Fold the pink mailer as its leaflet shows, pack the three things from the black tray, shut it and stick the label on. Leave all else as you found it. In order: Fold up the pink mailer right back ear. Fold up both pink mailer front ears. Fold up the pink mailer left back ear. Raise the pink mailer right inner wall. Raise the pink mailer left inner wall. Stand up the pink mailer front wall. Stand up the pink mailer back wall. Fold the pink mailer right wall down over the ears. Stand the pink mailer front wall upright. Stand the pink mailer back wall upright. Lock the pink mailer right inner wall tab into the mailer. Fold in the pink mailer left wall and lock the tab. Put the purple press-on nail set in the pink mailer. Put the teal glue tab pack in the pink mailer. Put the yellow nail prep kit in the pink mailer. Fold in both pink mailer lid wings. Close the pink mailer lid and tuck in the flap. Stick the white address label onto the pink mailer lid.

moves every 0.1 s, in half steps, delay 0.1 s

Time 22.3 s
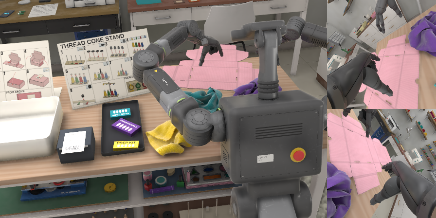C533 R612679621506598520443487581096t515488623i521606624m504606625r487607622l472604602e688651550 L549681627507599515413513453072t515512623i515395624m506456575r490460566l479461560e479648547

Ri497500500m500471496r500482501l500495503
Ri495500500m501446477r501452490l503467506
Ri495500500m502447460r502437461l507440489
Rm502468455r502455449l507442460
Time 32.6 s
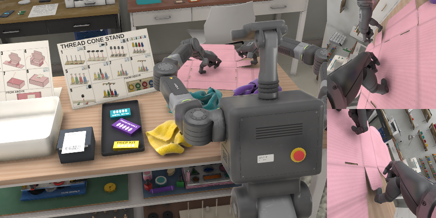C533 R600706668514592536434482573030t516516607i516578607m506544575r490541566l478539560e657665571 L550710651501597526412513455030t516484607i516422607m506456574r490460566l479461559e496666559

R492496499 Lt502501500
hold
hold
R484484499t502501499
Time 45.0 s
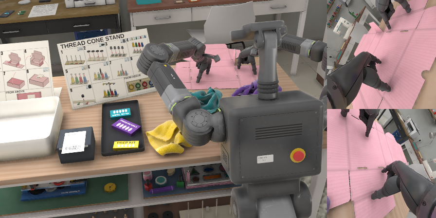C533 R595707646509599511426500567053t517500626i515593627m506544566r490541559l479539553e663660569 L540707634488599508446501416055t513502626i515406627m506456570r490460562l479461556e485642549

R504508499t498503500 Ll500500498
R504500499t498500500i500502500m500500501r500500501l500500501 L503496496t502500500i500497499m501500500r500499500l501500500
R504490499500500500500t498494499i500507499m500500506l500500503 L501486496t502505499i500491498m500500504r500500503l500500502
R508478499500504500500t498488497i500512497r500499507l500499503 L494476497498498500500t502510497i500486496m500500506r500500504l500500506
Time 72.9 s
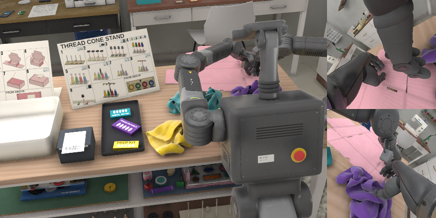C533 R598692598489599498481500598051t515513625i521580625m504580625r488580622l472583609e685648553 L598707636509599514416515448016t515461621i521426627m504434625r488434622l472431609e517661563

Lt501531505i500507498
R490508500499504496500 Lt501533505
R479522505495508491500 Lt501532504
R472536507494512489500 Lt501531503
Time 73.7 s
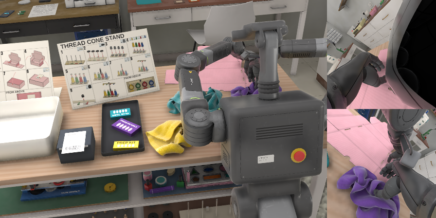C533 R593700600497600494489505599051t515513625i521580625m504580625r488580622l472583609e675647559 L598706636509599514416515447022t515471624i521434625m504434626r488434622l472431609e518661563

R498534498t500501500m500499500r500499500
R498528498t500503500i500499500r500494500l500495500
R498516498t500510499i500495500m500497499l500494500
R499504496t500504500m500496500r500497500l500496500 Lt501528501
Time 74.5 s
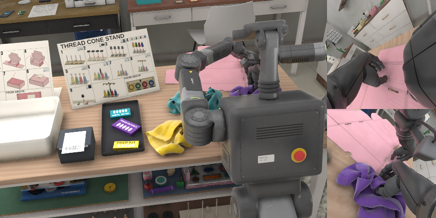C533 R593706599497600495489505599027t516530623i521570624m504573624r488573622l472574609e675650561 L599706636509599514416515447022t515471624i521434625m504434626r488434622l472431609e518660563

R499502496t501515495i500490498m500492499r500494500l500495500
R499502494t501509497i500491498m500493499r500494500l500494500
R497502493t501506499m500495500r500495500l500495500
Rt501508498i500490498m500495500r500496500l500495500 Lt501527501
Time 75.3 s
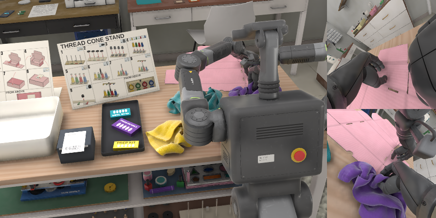C533 R593706597497600495489505599003t517544620i521562624m504562624r488561622l472563610e675650560 L599706636509599514416515447022t515471623i521434625m504434626r488434622l472431609e518661563

R499502494i500488496
R499504496t501514494i500487495m500493498r500498499l500498500 Lt501523502
R499504496i500486495r500498499l500498500 Lt501521502
R499504496r500498500 Lt501519502
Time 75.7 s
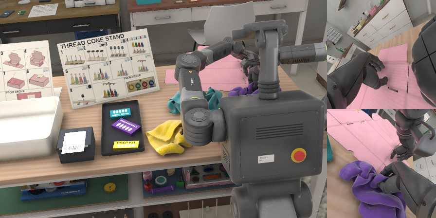C533 R593706596497600495489505599002t517544620i521561625m504561624r488559622l473560610e675650560 L598706636508599514416515447027t515477624i521434625m504434626r488434622l472431609e518660563

R499504496t501515494m500493498r500498500 Lt501517502
R497502493 Lt501515502
R498500489t501515493l500499500 Lt501513502
R498500486t501516493i499485495m501492497r500498500 Lt500512502
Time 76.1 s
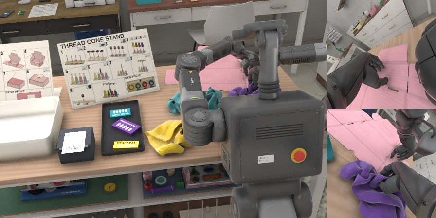C533 R593706595497600495489505599002t517544621i522562625m504561625r488557622l473559610e675650560 L598706636508599514416514447028t516477625i521434625m504434626r488434622l472431609e518660563

R498500486l500499500 Lt500511501
R498498486 Lt500511501
R496498485t501517492i499484495m500492497r500498500l500499500 Lt500510501
R496498487 Lt500509501
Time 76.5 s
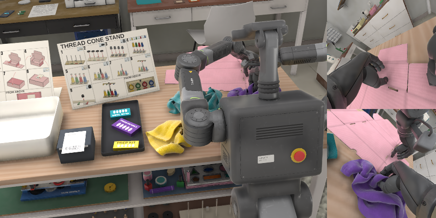C533 R593705592497600495489505599001t517544621i522561625m504560625r488556622l473558610e675649560 L598706635508599514416514447027t516476625i521434625m504434626r488434622l472431609e518660563

R498498487m500491497l500499500 Lt500508501
R498498487t501518492r500498499l500498500 Lt500507501
R498498486i498484494 Lt499506501
R498498489t501519491m501491496 Lt499506502
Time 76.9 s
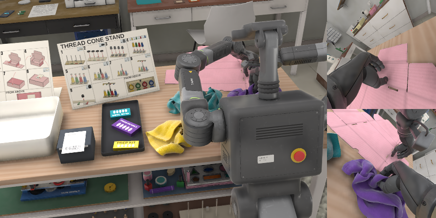C533 R593704590497600495489505599001t517543621i522560626m504559626r488555622l472556610e676649560 L598706635508599514416514447027t516476624i521434625m504434626r488434622l472431609e518660563

Lt499505502
Ri500483494 Lt499504501
Lt499504501
R500504500 Lt499504501
Rt501520491m500491496r500498500l500499500 Lt499503501
Rt502525487i499480492m500489495
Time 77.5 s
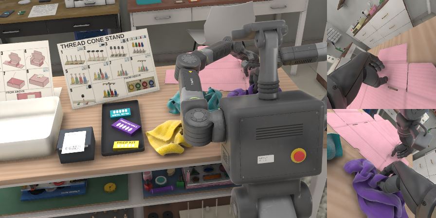C533 R593704589497600495489505599001t517543622i521560626m504559626r487554622l472555610e676648560 L598706635508599513416514447025t515475625i521434625m504434626r488434622l472431609e518660563

R501506506t503529483i498478490m500488494e498492498 Lt499502500
R502506511t503530483i498477490
R504508515m501487494
R504506515 Lt499501501
R504508515i504476490r500499500 Lt498501501
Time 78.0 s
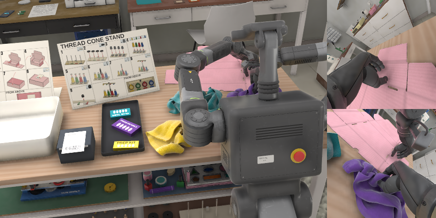C533 R593704590497600495489505599000t516545621i515560626m503558625r487553622l472554610e676648559 L597706635508599513416514447025t516474624i521434625m504434626r488434622l472431609e518660563

R502508513 Lt498500501
Rt502520490i502481493m501491496r500501500l500501500 Lt498500501
Rt497502499i497492497m501497498r500505500l500505500
Rt495490503i497498499m501501500r500507499 Lt498499500
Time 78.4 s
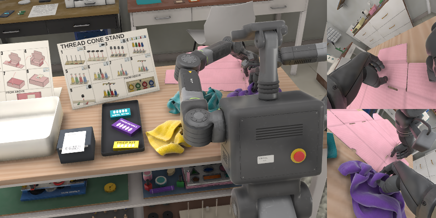C533 R593705593497600495489505599000t520545621i524561626m503558626r487553622l472554610e676649559 L597706635508599513416514447025t515474625i521434625m504434626r488434622l472431609e518660563

Rt496488503i500499499m501501499l500506500
R502504500t496489503m500502500r500503500 Lt498499500
Rt498491502i500502500m500502500r500503500l500504500
Rt499495500i500503500m500503500r500503500l500504500 Lt498498500
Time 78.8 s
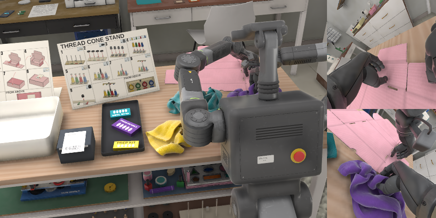C533 R593705593497600495489505599010t515534624i521559625m504559625r487560621l472561610e676649559 L597706635508599513416513447024t515474625i521434625m504434626r488434622l472431609e518660563

Rt501499500
Rt501501499
Rt501499500i500502500m500503500r500502500l500502500 Lt498497500
Ri500503500r500503500l500503500
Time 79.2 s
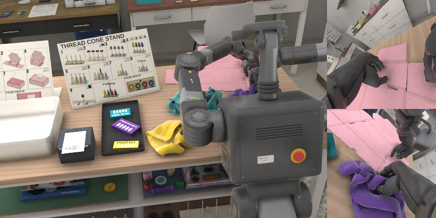C533 R594705593497600495489505599016t515531625i521562625m504562625r487563621l472565610e676649559 L597706635508599513416513447024t515473625i521434625m504434626r488434622l472431609e518660563

Rt500498500r500502500
hold
Rt500497500i500502500m500502500r500502500l500502500
Rt500497500i500502500m500503500r500503500l500502500 Lt498497499
Ri500502500 Lt498496499
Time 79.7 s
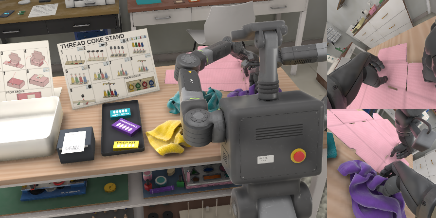C533 R594705593497600495489505599022t515528624i521566625m504565625r487566621l472568610e676649559 L597706635507599513416513447024t515473625i521434625m504434626r488434622l472431609e518660563

hold
R500500500
R500482502 L500530502
R499462504 Lt498496500
R499448504
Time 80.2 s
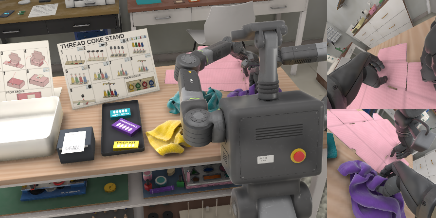C533 R594704593497600495489505599025t515527624i521567625m504567625r487568621l472569610e676649559 L597706635507599513416513447024t515473624i521434625m504434626r488434622l472431609e517660563

R499446504 Lt498495500
R501448504e498472489
R499454504e498472489
R502472502e499480492 Le498506500
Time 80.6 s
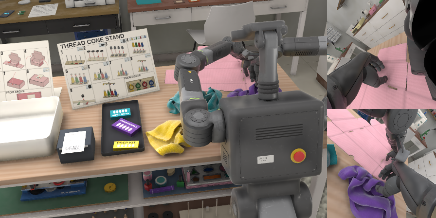C533 R593693593497600495489505599026t515527624i521567625m504567625r487568621l472569610e676644558 L597706635507599513416513447024t515473625i521434625m504434626r488434622l472431609e517660563

Lt497495499
hold
hold
hold
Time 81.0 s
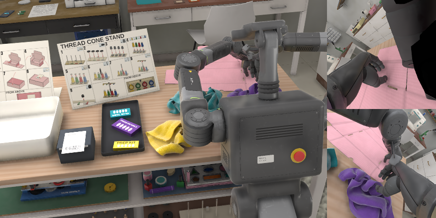C533 R594689594497600495489505599026t515527624i521567625m504567625r487568621l472569610e676642557 L597706635508599513416513447023t515472624i521434625m504434626r488434622l472431609e518660563

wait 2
R501506504
R501508504 Lt498496500
hold
R502504502
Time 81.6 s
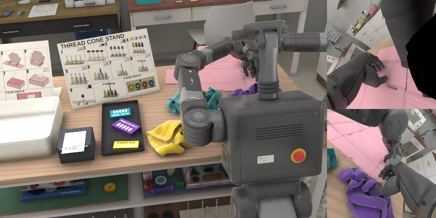C533 R594689594497600495489505599026t515527624i521567625m504567625r487568621l472569610e676642557 L597706635508599513416513447023t515472624i521434625m504434626r488434622l472431609e518660563

hold
hold
R513504518500494498500 L500506502t498498499i500499500m500498499r500498500l501499500
R526506537502488498500 L496482501500500500500
R534506548502486498500 L472460495500496498500t498500500m500498500r500499500
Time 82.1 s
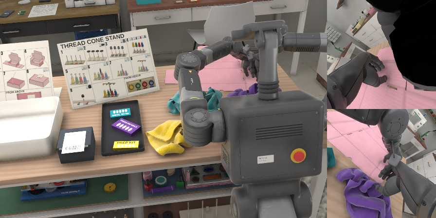C533 R595690597498600495487505599026t515527624i521567625m504567625r487568621l472569610e677643557 L597706635507599513416513447021t514470624i521433625m504434625r488433622l472431609e518660563

R533500544505486497500 L443446480500490500500t501503500
R529498542505486497500 L408460466498484502500e413446475
R531502544505486497500 L389482463495480503500t502503500e404452468
R533508546503486496500 L380498463495478503500e401464463
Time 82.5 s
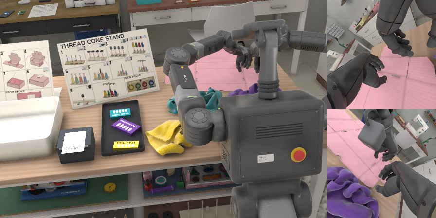C533 R602690606500600497477503597026t515527624i521567625m504567625r487568621l472569610e681646555 L585697632505599512420512441025t514472624i521433625m504432625r488432622l473431609e507652560

R532508548503486496500 L382502466495478503500e406472458
R532506548505486497500 L380502465493478503500e414472455
R533504546504484499500 L382498464493478503500
R533504544504486499500 L382500464493478503500
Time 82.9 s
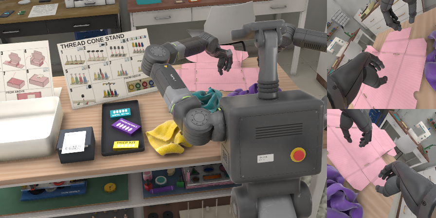C533 R609690616503600499468502595026t515527624i521567625m504568625r487568621l472569610e684649553 L561697625502599510430508429026t515474624i521433625m504432625r488432622l473431609e488645552

R533504546503486496500e502506500 L380498463495478505500
R529512543503486496500e500506502 L382500464493478505500
R528524539503488496500 L382500464493478505500
R520542526502492498500 L382504466493478503500
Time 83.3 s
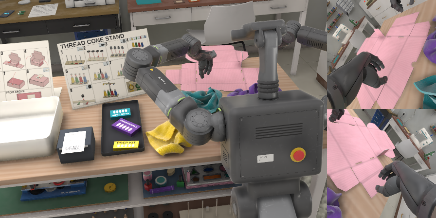C533 R616692625504600501458501591026t515527624i521567625m504568625r487568621l472569610e685652553 L538696618498600506442504419026t515474624i521433625m504432625r488432622l473431609e472642540

R510554514 L390512469495480503500e447506444
R503558505502498500500 L423534477497486504500
R502554500 L460554485
R500534498e500502500 L489544494498498502500
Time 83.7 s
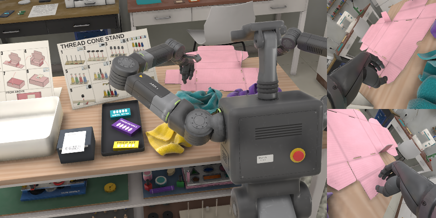C533 R618701628505600502456500590026t515527624i521567625m504568625r487568621l472569610e686657554 L519700612496600503452501412026t515474624i521433625m504432625r488432622l473431609e461644529

R500516498e498494500
Re496492501 L502504498
hold
hold
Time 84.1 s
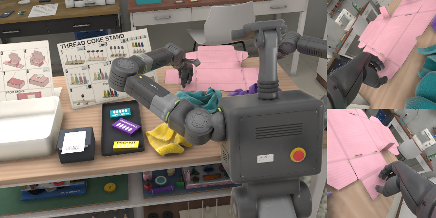C533 R618704628505600503456500590026t515527624i521567625m504568625r487568621l472569610e687657554 L518704612495600503452500412026t515474624i521433625m504432625r488432622l473431609e460645529

hold
hold
R501500496 L500502500
hold
hold
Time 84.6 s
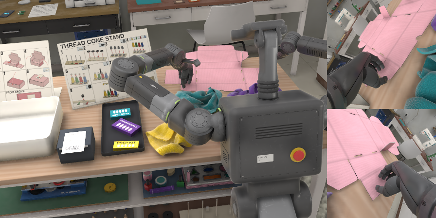C533 R618704628505600503456500590026t515527624i521567625m504568625r487568621l472569610e687657554 L518704612495600502452500412026t515474624i521433625m504432625r488432622l473431609e460645529

hold
R498508498497500504500 L511508504499500496500
R498514498497500506500 L519514509497500493500
R500520498 L517520509
R500520498500500502500 L508520503
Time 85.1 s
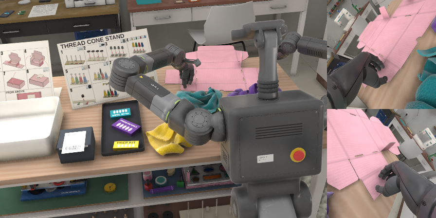C533 R617705628503600501456500590026t515527624i521567625m504568625r487568621l472569610e687658554 L520705613498600501452500412026t515474624i521433625m504432625r488432622l473431609e461646531

R498514498 L502514498
hold
hold
R505514509500496500500 L507510493500496500500t501500501
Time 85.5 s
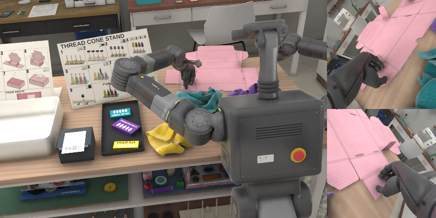C533 R617706628502600501456499590025t514527624i521567625m504568625r487568621l472569610e687659554 L521707614498600501452501412026t514474624i521433625m504432625r488432622l473431609e462647532

R507512519500490500500t502499500 L512510488500490500500
R510514526500486500500 L519510483500488500500i500499501
R511514528500486500500t499503499 L521512481498488500500t504501501
R514514527500488500500t497505499 L521512481498488500500t505502501
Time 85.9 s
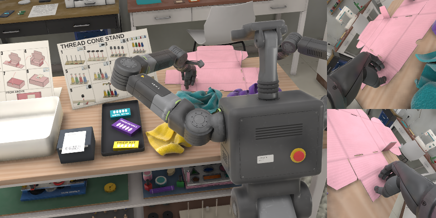C533 R618706631501600501451500587030t518522625i521567625m504568625r487568621l472569610e686660555 L523707613498600502456501410025t511472624i521433625m504432625r488432622l473431609e462646532

R514512527502488500500t497505499 L521512481498486500500t506502501
R514512527502488498500t498508499i500498500m500499500 L524512480500486500500e510482502
R514512527502486498500t498512498i500496499m500497499 L526512480500486500500t506503501i500500499e513480504
R514512525500486498500t498514497i500494499m500496499 L526512480498488500500t506503500
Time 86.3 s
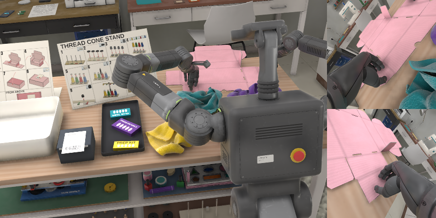C533 R620707636501600501444500583027t518525624i521566625m504567625r487568621l472569610e684661557 L527707610499600502465501406025t513472624i521433626m504432625r488432622l473431609e464643532

R516512525500488500500t498510497i500497499 L528512480498488500500
R514510525500488500500t498503499i500501500m499500500 L525510482500488500500t506502500
R514510523500488500500t499490502i500509502m500504501 L526510480500488500500t499500500i501499501
R510508514t499489503i500511503m500506502 L517510485t497499500
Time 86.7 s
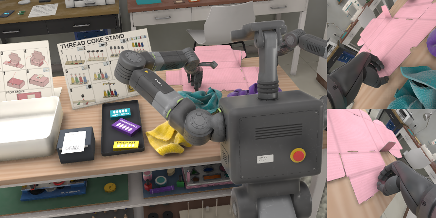C533 R622707641501600501437500578009t516537621i521559623m504563624r487568621l472569610e682663559 L532707607499600501472501404027t519475625i521433624m504433625r488432622l473431609e466641534

R505508505500496498500t499490503i500511503m500506502
Rt498492502i500510502m500505502 L503510494t498499500m501500500
Rt498493502
Rt498493501i500507501m500502501
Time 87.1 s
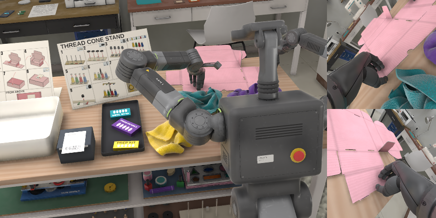C533 R623707643501600501434499575023t516529624i521566625m504568625r487568621l472569610e681664560 L534707606499600502476502403026t516474625i521433625m504432625r488432622l473431609e467640534

R502502498 L500500498498500502500t499500500
R506484501t498493501m500501500 L498480498i500499501
R503462496e499476496 L493458503498504502500i500499501m499500500
R494440485504498501500t500502500i500498500m500499500e501466494 L486440508502510500500
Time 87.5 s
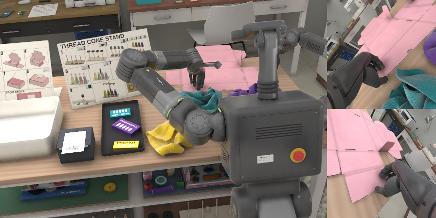C533 R624706644501600501434500575033t514523625i521572626m504570626r487568621l472569610e680664560 L534706606498600501476500403026t515474625i521432626m505432625r488432622l473431609e467640534

R483444469506494501500t501504499i500495499m500498499 L478448510506520499500i500501500
R472466459508492501500 L473466516508528499500i500501499
R468486452508492501500 L470486519508534499500
R464494449508492501500t500501500m500499500 L472494522508534499500
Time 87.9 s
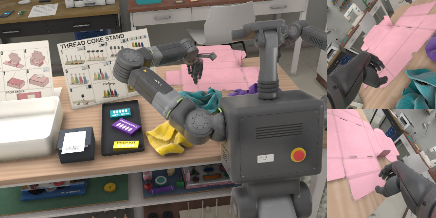C533 R621696639500600505432497573028t515525624i521569625m504568625r487568621l472569610e683659557 L530695608499600504464503407026t515474625i521433626m504432625r488432622l473431609e464639530

R464492449508490501500i500499500 L472492520510534500500
R462492447508490503500 L473492518510536500500
R464492447508490503500 L471492517510536502500e488526498
R464492447508490503500e512492488 L473494518508536501500e489524502
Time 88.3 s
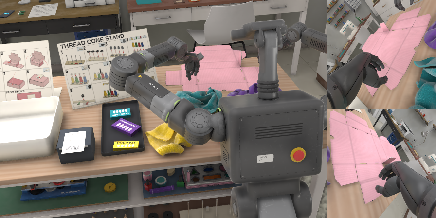C533 R614694630499599510427492568026t515526624i521567625m504567625r487568621l472569610e687658554 L525694613501599510443509418026t515474625i521433625m504432625r488432622l473431609e460645528

R466494450508490501500e508486489 L474494520508534499500
R466492450508490501500e508488489 L474492520508534499500
R473496459506492501500 L480494513508528499500
R486500477 L489500506
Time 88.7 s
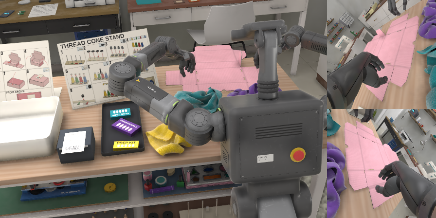C533 R607692620497599516423487563026t515526624i521567625m504567625r487568621l472569610e689657551 L520692617504599515426513434026t515474625i521433625m504432625r488432622l473431609e458650529

L496502499502506500500
hold
hold
hold
